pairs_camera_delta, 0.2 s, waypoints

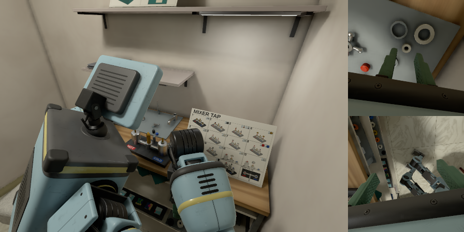R 27 247 508, -2 86 51, -30 48 -83, 110. L -326 -79 1369, -1 86 51, 35 -47 81, 34. Base. Camera 687, 1 -86 -51

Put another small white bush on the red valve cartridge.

R: position x=+0 y=+0 z=+0 | L: position x=+0 y=+7 z=+5 rotation rx=+0.1 ry=+0.0 rz=+0.0 | base forward=+0 left=+0 turn_left=+0.0
